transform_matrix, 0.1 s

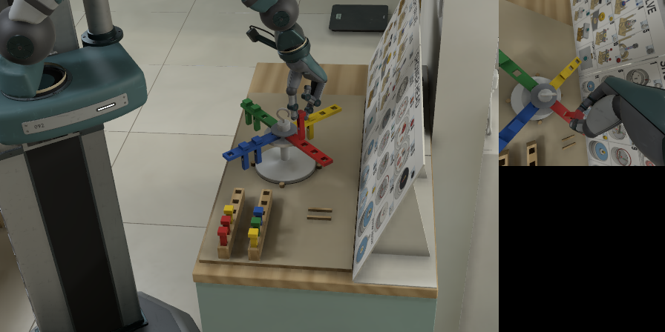R 252 483 181, 19 -35 -92, -7 93 -36, 5, tips 15 32 124, 16 59 126, 6 45 62. Base. Camera 1473 -173 1061, -74 32 -59, 44 90 -6
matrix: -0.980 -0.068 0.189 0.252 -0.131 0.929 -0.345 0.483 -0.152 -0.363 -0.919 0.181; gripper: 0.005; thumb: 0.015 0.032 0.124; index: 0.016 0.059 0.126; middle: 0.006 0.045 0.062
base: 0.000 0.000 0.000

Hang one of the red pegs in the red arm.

matrix: -0.979 -0.071 0.193 0.253 -0.135 0.929 -0.344 0.486 -0.155 -0.363 -0.919 0.175; gripper: 0.000; thumb: 0.017 0.043 0.121; index: 0.017 0.049 0.122
